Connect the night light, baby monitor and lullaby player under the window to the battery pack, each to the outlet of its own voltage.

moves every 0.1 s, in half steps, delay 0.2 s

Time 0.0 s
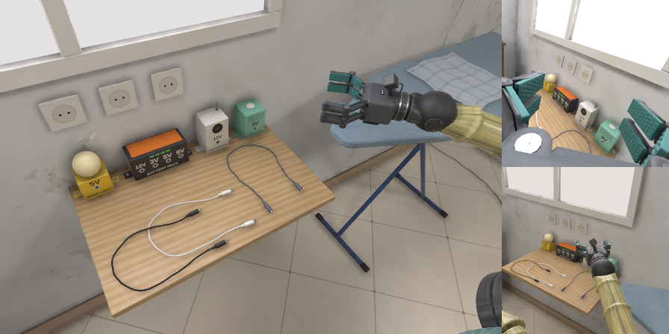C547 R549607412405507529529499596112e715628358

hold
R498500498
R494500497500498498500
R485498494
R477498490500496496500e485504524
R470498485499494492500e477506533
R464498480499492490500e470500541
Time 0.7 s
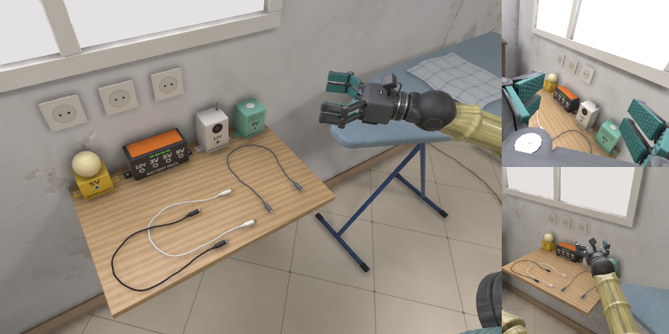C547 R548607411404508528528499596112e714627359

R457496475501490488500e467496548
R453496471500488486500e464492552
R450494467500488484500e458488557
R450492463502488482500e448484562
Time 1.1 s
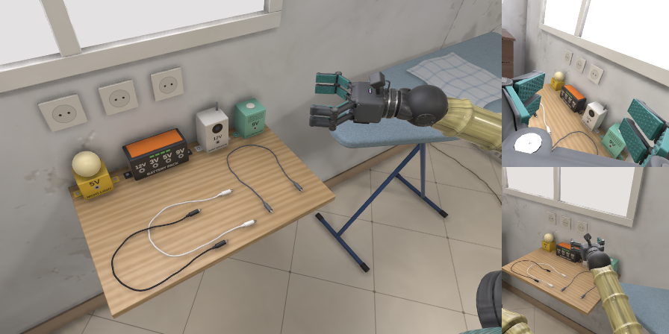C547 R541607408404514523523498597112e709627368

R449492459504486477500e447474564
R453492457506486477500e448466560
R457490456508486477500e444464558
R461490456509488475500e444458556
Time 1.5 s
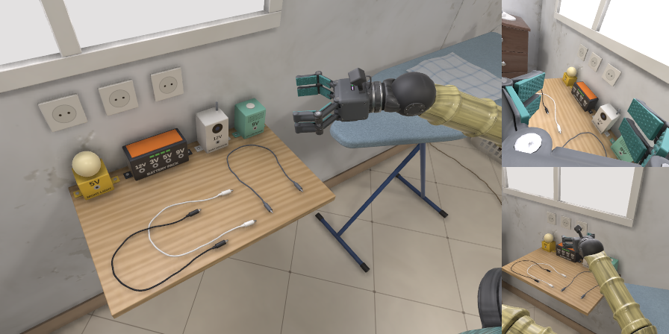C547 R529605400405528513512494599112e698624381

R467488457511490475500e443448551
R473488459511490475500e449446544
R480488462511490475500
R484488468511492475500
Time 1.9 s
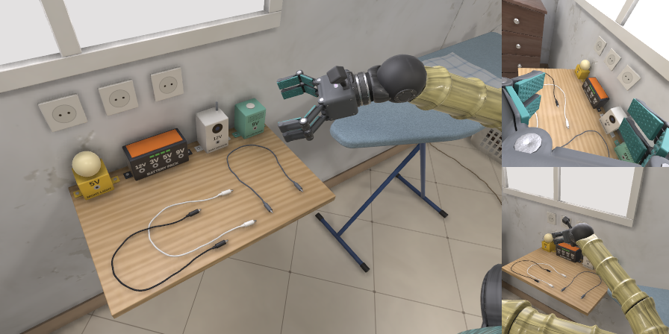C547 R521603390410544507502486599112e686614392

R489488471512494477500
R493490475512496479500
R498490478512498483500
R500490482510498485500e475452509
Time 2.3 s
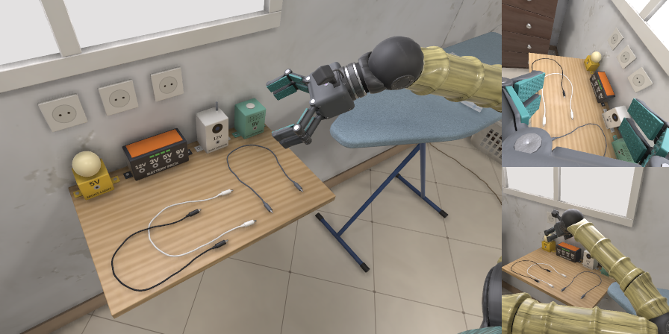C547 R518601383419559507492479597112e677602400

R500490486509498487500e481458506
R501490490509498489500
R501496492505500491500
R500498496502500496500
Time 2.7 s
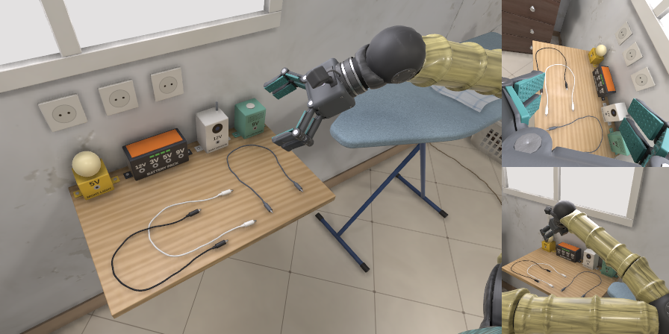C547 R517599380426567510488472595112e671593402

hold
hold
hold
hold
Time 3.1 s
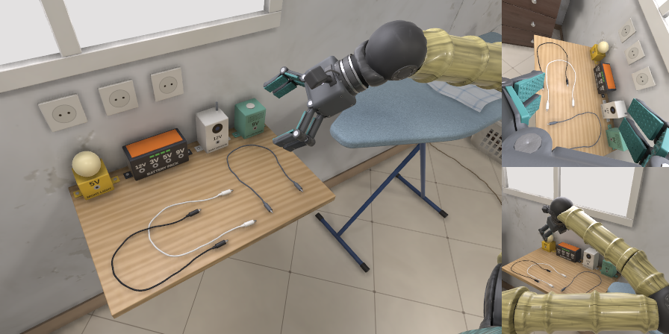C547 R518598379429569511486471595112e670590403

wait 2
R494498501500502502500
R488496503
R483496506500502504500
R477494507501504506500
R471492509501506506500
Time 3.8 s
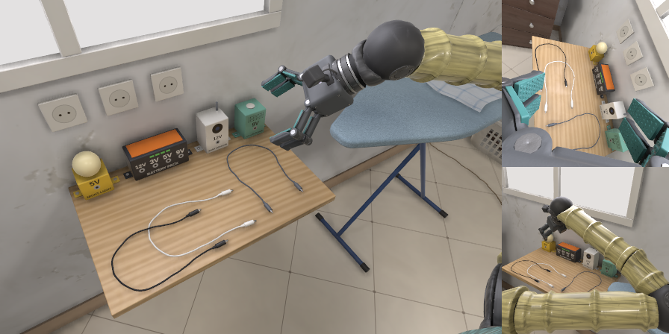C547 R516598379428568512488470595112e669590403

R465490512501506508500
R459490513501506510500
R455488511499506512500e476466505
R449486510500506514500e472462505
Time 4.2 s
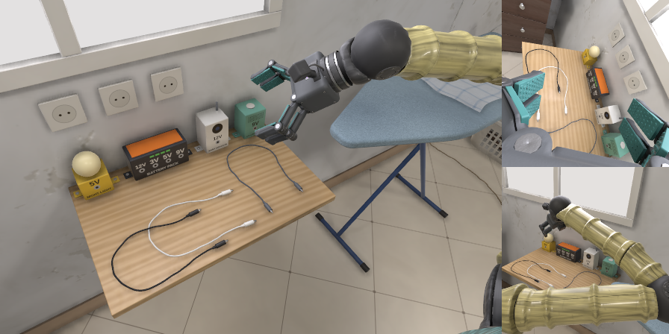C547 R509596382425565515493469595112e665586404

R445484510502506514500e468458505
R441486511502506516500e464458506
R438486507502504516500e462458506
R436486503500502516500e458456505
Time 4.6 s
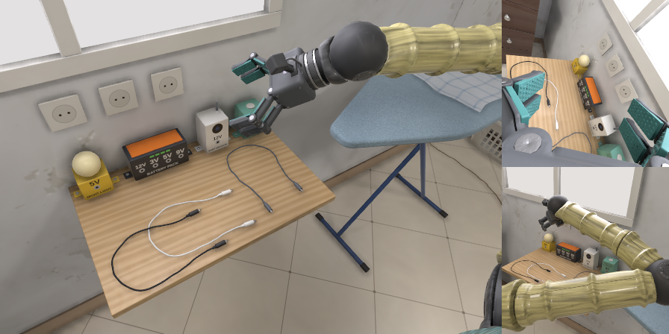C547 R498594384420557519500469595112e659577406

R432486501500500518500e456454503
R431488498500498518500e452452501
R429490492500494516500e448450500
R428496486500492516500e443448498
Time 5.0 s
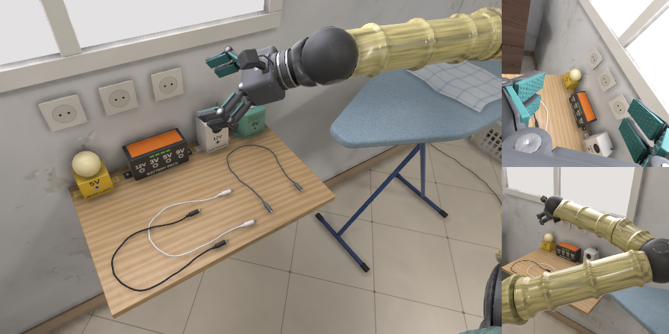C547 R484591386414547520505469595112e650567407

R429500480500490514500e441448496
R431504475499486512500e439448493
R432512469499484510500e435450491
R436518465499482506500e432448487
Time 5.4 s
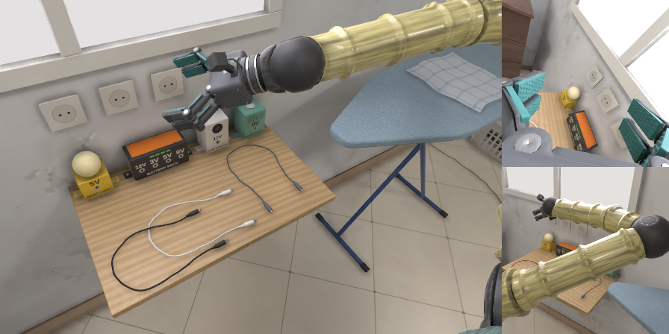C547 R468590382409538514502470596112e637555406

R441526460498480502500e432450485
R445534458498478498500e430450484
R451544457497476494500e427452480
R459550456497476490500e429454478
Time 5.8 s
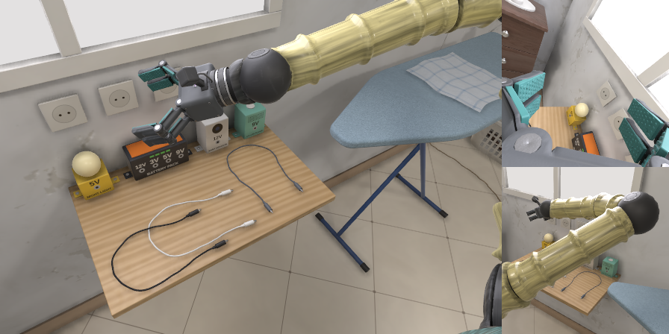C547 R455595375407535501490472595112e623544403

R469556457496476486500e429454474
R478562460498476482500e428454470
R484570464500478478500
R493574471501480474500
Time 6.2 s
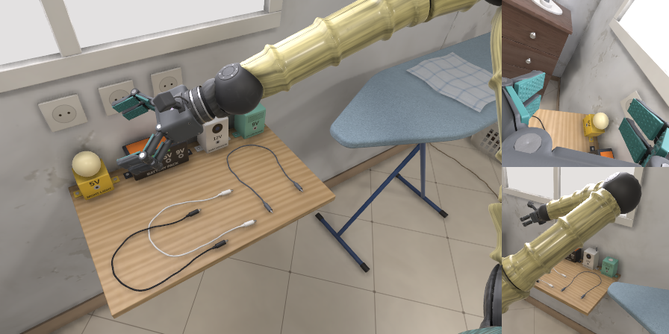C547 R447605367410541486474475593112e607534398

R500576478503480470500e429460462
R508576483504482467500e429466462
R515578490506486465500e431466459
R522574498506490463500e433468455
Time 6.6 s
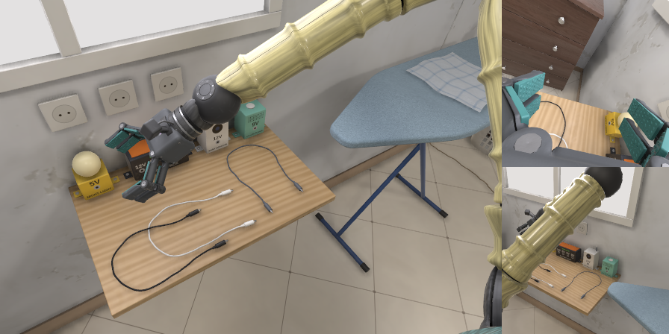C547 R445623360425560471453482586112e592526391

R525570505508492463500e435470455
R530566513510494461500e437472455
R532558521512496462500e439476456
R533552525514498464500e443478456
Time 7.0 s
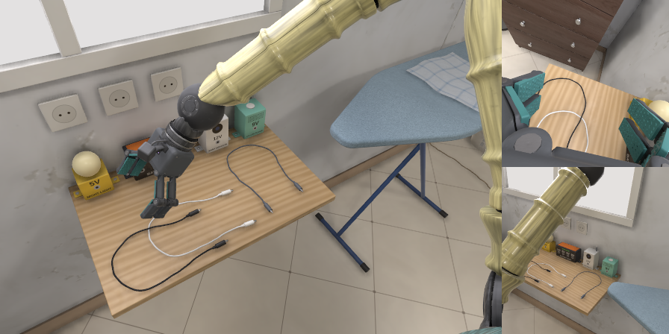C547 R450639360446578469443492582112e578520383

R533544529516498466500e445482456
R534538531517500468500e449484457
R532530531517502470500e453486461
R530524533517504472500e458488462
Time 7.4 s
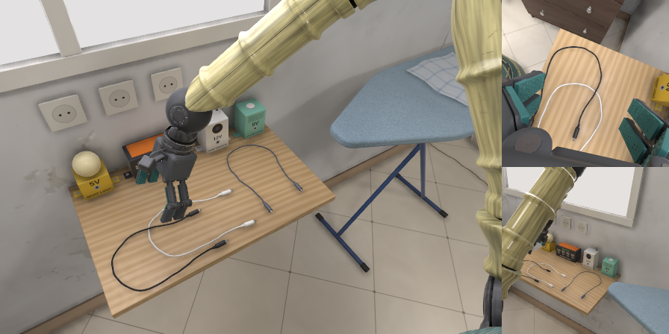C547 R458649366468592477440499580112e566516375

R526518531515504476500e462490466
R524514532516504478500e464492468
R521510528514502480500e469492471
R519508524512502485500e473496477
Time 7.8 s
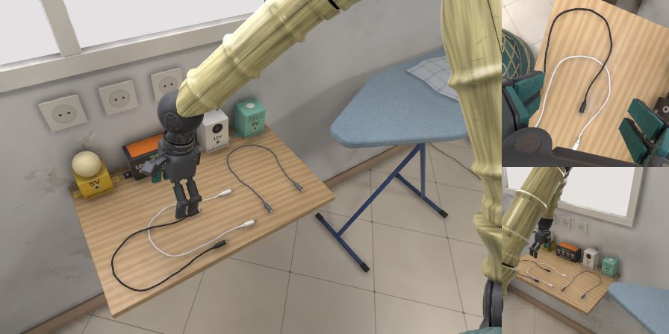C547 R464655373486598489442501582112e558514368

R514504521511504487500e480496480
R510502515509502491500e484496484
R507500511507502493500e487496487
R505500506e491498491
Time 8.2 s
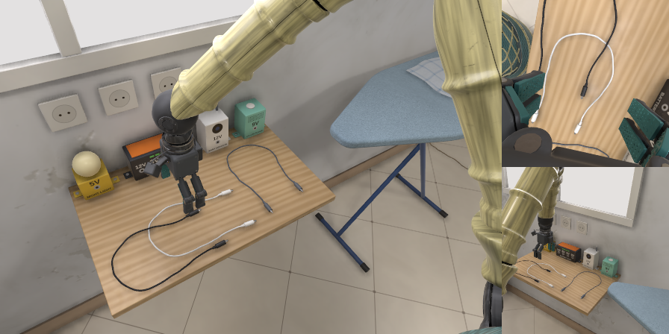C547 R468656378496600496444501583112e553513363

R502500502502500498500e495500494
Re500500498
hold
hold
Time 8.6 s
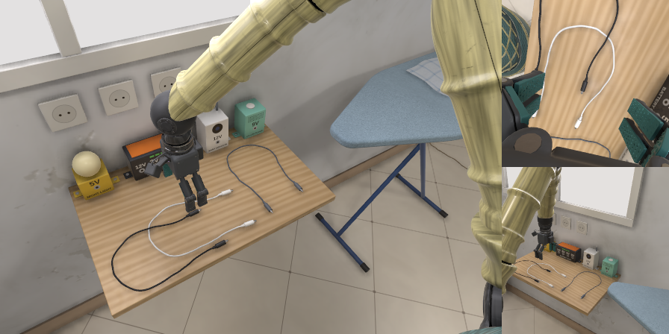C547 R469656380500600500445500583112e551513362

R496526500500502500460
R494556501500502500460
R492580499500502500460e453540513
R494586499500502500460e451546515
R498578498500502500460e455542511
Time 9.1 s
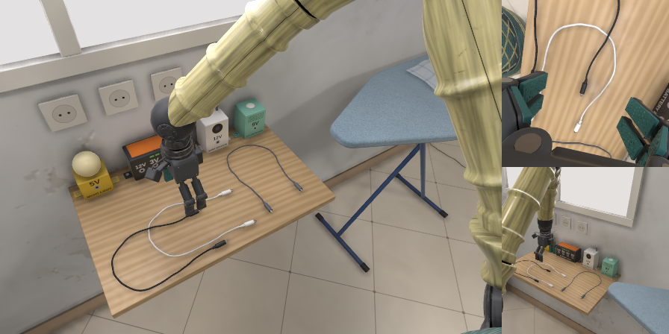C547 R468662380500600500445500584098e547515362

R500564498500502502469e463534508
R500546498e474524505
R500532500e482518504
R500516500e490510501
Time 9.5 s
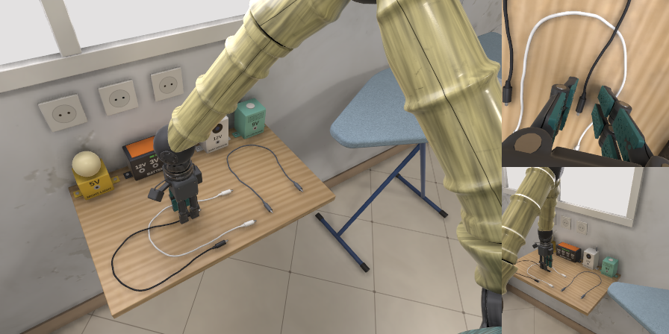C547 R467679380500600500447500585027e538524365

Re496504500
hold
hold
R502508500500500500490
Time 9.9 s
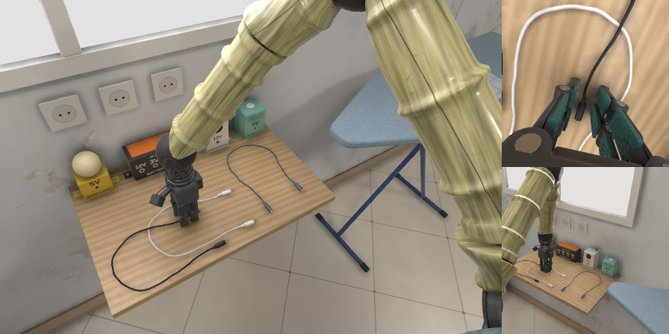C547 R467682380500600500447500585027e536526365

R500508500500500500490
R500508500500500500490
R500508500500500500491
R500508500500500500491
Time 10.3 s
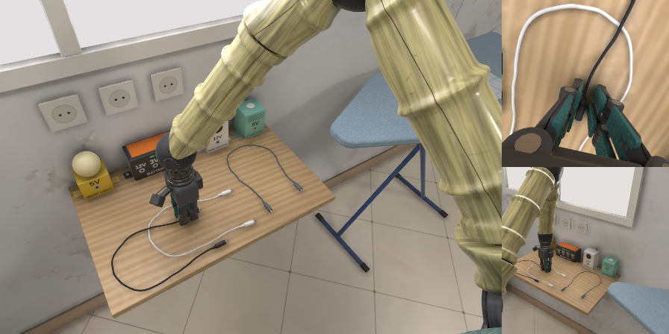C547 R467682380500600500447500585018e536526365

R500506500500500500494
R500506500500500500494
R500506500500500500495
R498490500500494500500
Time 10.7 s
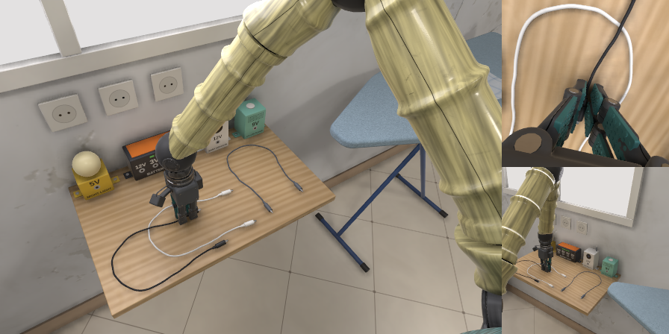C547 R467682380500600500447500585010e535526365

R496464498500486500500
R488438499500474500500e539476508
R478428498500458500500e544482519
R460440498500448500500e531498525
R441458496500446500500e509516525
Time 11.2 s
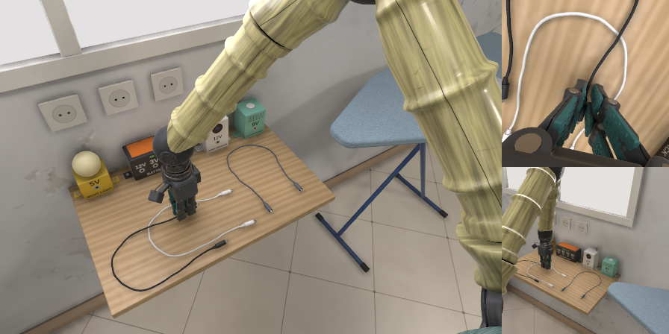C547 R466675380500600500438500579010e540523366

R431472492500444498500e490530523
R424484488500444500500e478538521
R424492486500446500500e470544519
R424498486500446500500
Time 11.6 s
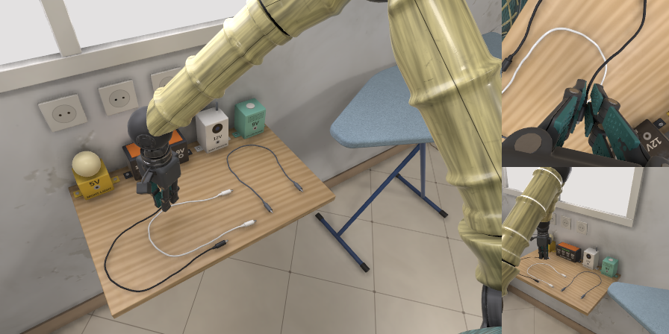C547 R457666379500600500415500553010e543526371

R422502486500444502500
R424506490500444502500
R425510494500446502500e461558512
R426516502500446502500e459566515
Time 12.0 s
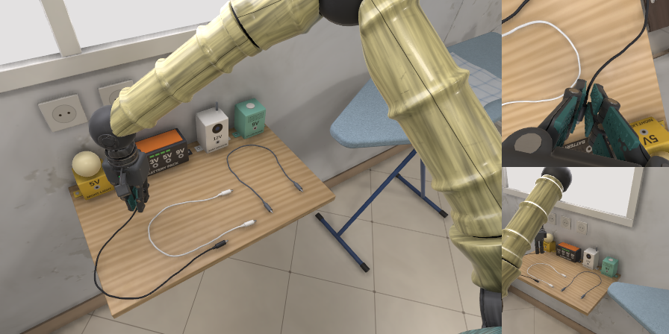C547 R438664376501600500400501508010e535536374

R433526511500446502500e461568514
R442534520500448502500e466568516
R456536525500458502500
R472534523500474502500
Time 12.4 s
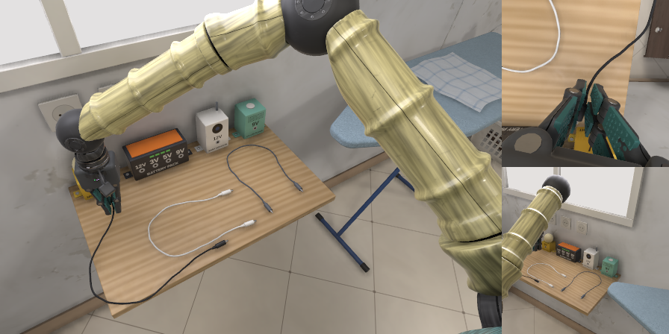C547 R422668377500600500405500467010e526550377

R486524516502488500500
hold
hold
R500498500
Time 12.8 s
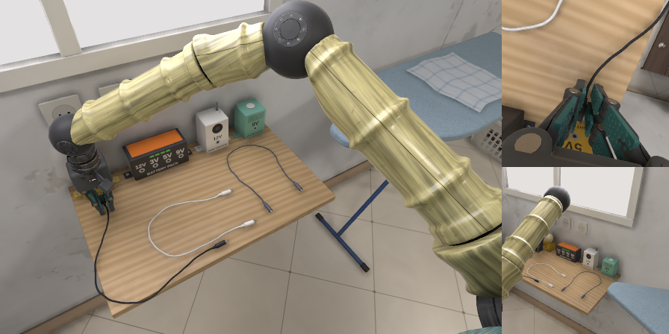C547 R416675382500600500415500448010e521560378

hold
R498500504502500502500
R493500511507500505500
R490500515507500505500
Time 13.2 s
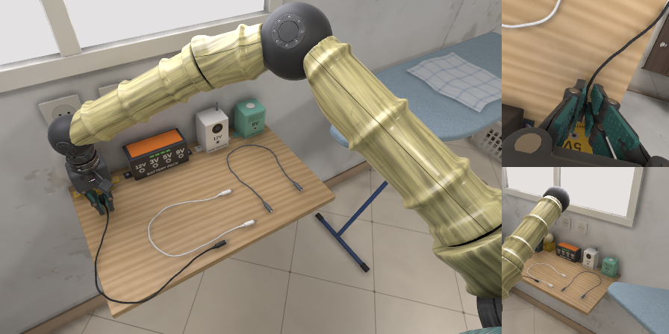C547 R415675382500600500415500447010e521560378

R490502515
R491504513
R493502511
R493498509
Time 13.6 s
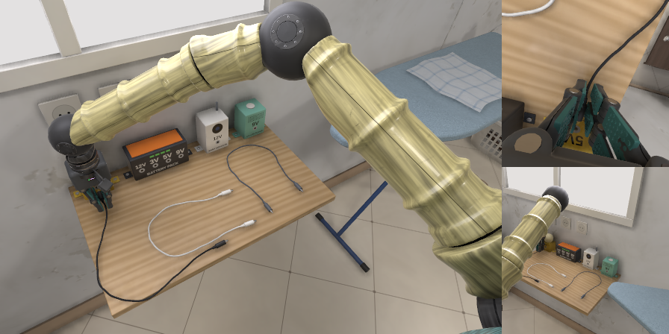C547 R414675385498600504415500447010e520560377

R493498509
R493498511
R491500513
R492498515
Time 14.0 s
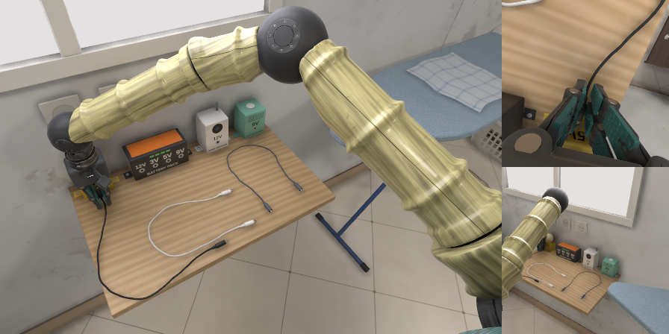C547 R412675387498600504415500447010e519561377

R492498515e501512506
R492500515e498510504
R493500513
hold
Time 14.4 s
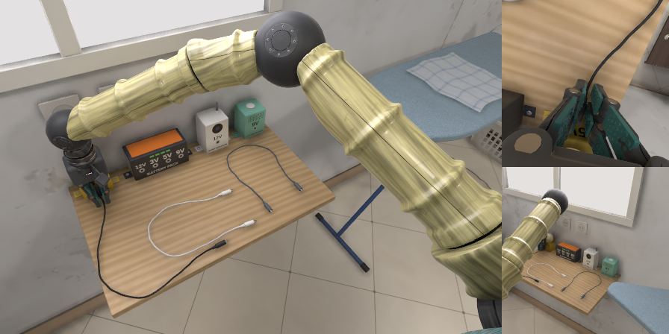C547 R411675388498600503415500447010e519564378

hold
R498500502
R502500498
R504500496
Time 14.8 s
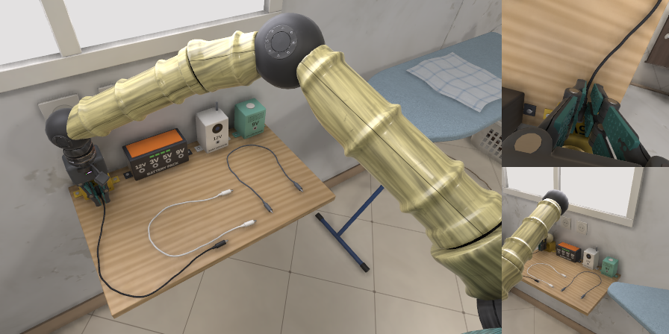C547 R411675389498600503415500447010e519564378

hold
hold
R504498498500500500517
hold
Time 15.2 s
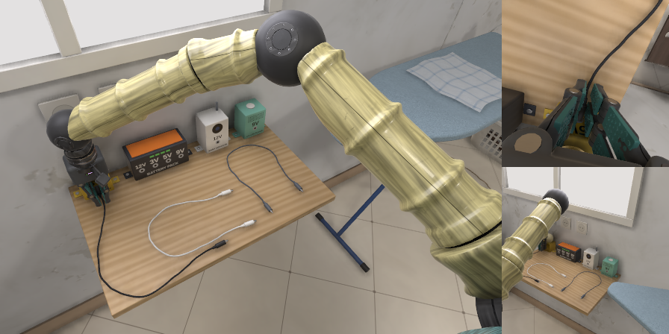C547 R411675389497600504415500447010e519563378

R502498498
hold
R504488498
R510464497
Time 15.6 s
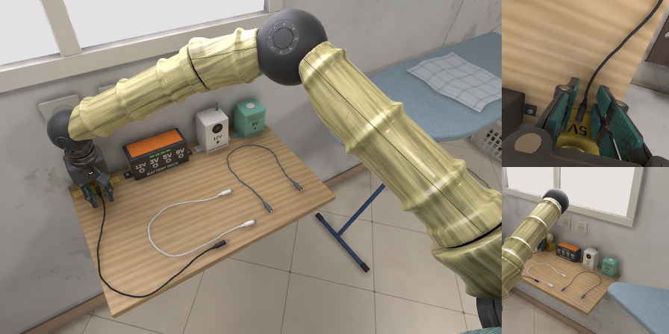C547 R411675388497600504415500447027e519562378

R527442493500510500500e530454503
R551434490500526498500e547434503
R574448494498538498500e555428504
R589466504498544498500e565430509
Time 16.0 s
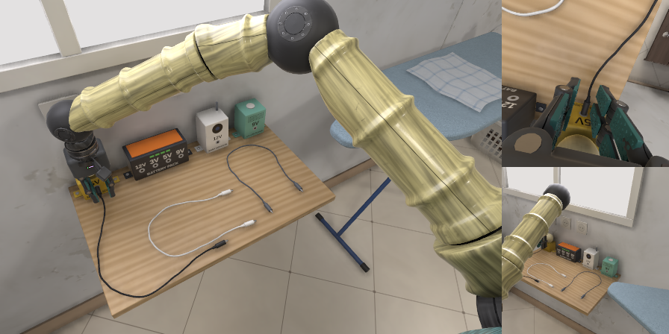C547 R415667387497600504412500452027e523557378

R598484515498546498500e568440513
R601492521498546498500e568446511
R599494521498548498500e565452509
R601494521498548498500
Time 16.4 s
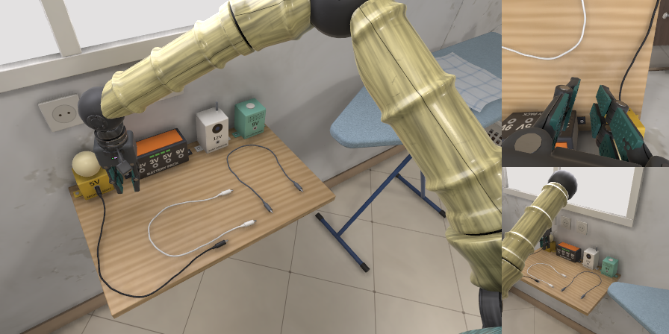C547 R434660389499600504402499482027e536542380

R601496523498546498500
R597498523498546500500e563460503
R597498525498548500500e565462503
R599498525498546498500e560464499
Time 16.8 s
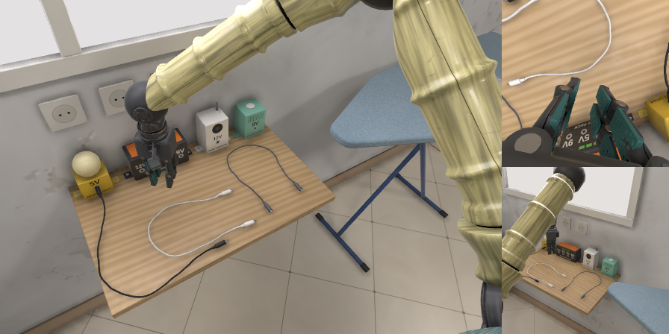C547 R453659393500600503401499513027e550531381

R599498525498546498500e560464497
R595500524498544500500e558468496
R591500524498542500500e553470492
R581500521500538498500e546476493
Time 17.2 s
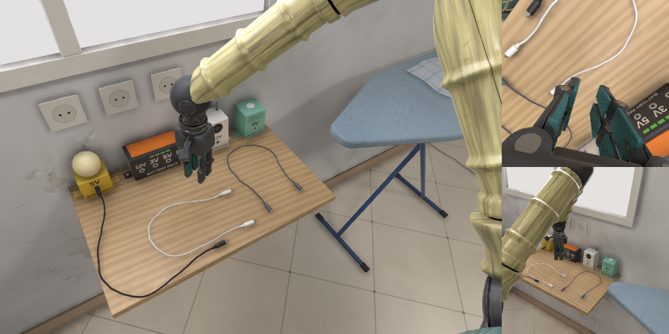C547 R477659399500600501414499550027e564523381

R566500517500532498500e538480494
R552500512500524498500
R533500508500516500500
R515500504500508500500
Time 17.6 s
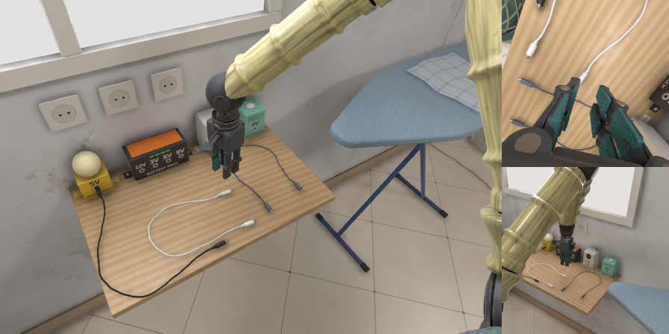C547 R494660403500600500430500571027e575517380

hold
hold
hold
R483518488500512500500
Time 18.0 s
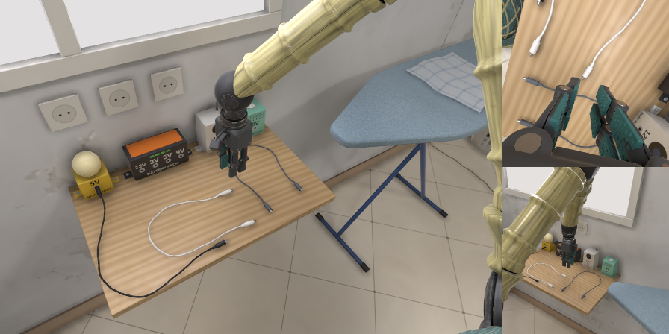C547 R497660404500600500434500575027e578516379

R467542477500524500500
R459560470500532498500e416518485
R463566472500534500500e416524487
R478566482500526502500e433528493
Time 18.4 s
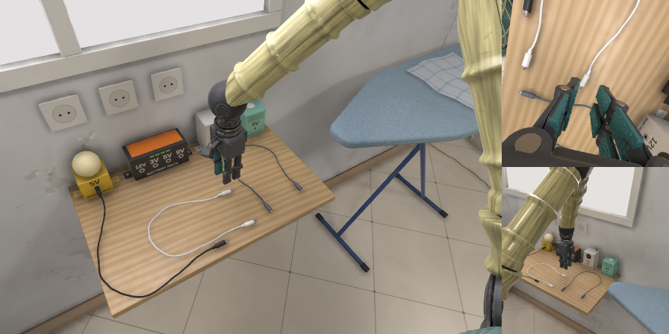C547 R492666401500600500443500582027e571517378

R493562495500514502500e452530503
R500548498500506500500e469526507
R500532500
R500516498
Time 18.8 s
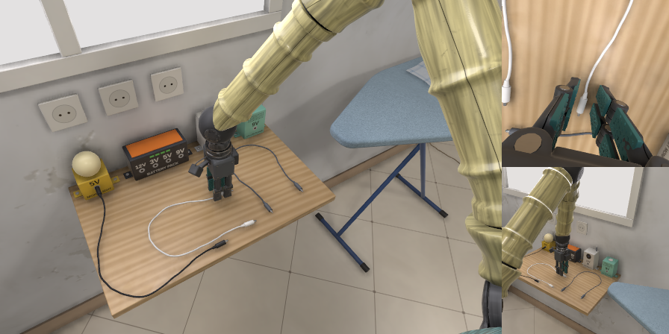C547 R489680398500600500457500590027e556523376

hold
hold
R500504500500500500490
R500504500500500500490
